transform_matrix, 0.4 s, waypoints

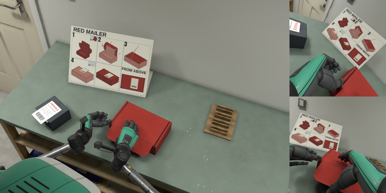R 555 37 80, 44 37 -82, 90 -12 43, 96, tips 15 -12 123, 21 106 124, 4 106 125, -13 107 122, -28 101 104. L 602 137 80, 73 -58 -37, -55 -81 19, 24, tips 15 -27 124, 21 -66 125, 4 -66 125, -12 -67 121, -28 -69 109. Base. Camera -111 -311 1280, 59 22 -78, 38 -93 3
right matrix: -0.063 0.897 0.438 0.555 0.920 -0.118 0.374 0.037 0.388 0.426 -0.817 0.080; gripper: 0.096; thumb: 0.015 -0.012 0.123; index: 0.021 0.106 0.124; middle: 0.004 0.106 0.125; ring: -0.013 0.107 0.122; little: -0.028 0.101 0.104
left matrix: 0.411 -0.551 0.726 0.602 -0.071 -0.813 -0.577 0.137 0.909 0.186 -0.374 0.080; gripper: 0.024; thumb: 0.015 -0.027 0.124; index: 0.021 -0.066 0.125; middle: 0.004 -0.066 0.125; ring: -0.012 -0.067 0.121; little: -0.028 -0.069 0.109
base: 0.000 0.000 0.000

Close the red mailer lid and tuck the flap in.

right matrix: -0.105 0.833 0.543 0.565 0.930 -0.111 0.350 0.036 0.352 0.542 -0.763 0.084; thumb: 0.014 -0.012 0.123; little: -0.028 0.104 0.102
left matrix: 0.420 -0.550 0.722 0.601 -0.082 -0.815 -0.574 0.138 0.904 0.182 -0.387 0.073; gripper: 0.025; thumb: 0.004 -0.026 0.123; middle: 0.004 -0.067 0.125; little: -0.027 -0.068 0.109
